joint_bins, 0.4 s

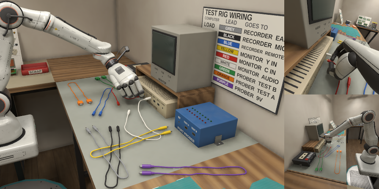R joints -5 13 109 -78 65 120, 668 -123 35, 41 -12 -90, -1 -99 13, 0, tips 25 53 154, 26 78 156, 9 64 88, -15 62 79, -31 60 71. Torso joints 355. Base. Camera 223 -1093 519, 39 83 -40, 90 -43 0

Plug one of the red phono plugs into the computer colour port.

127 143 101 137 159 78 0 128 129 128 128 128 128 128 128 128 128 127 128 128 127 129 128 128 128 128
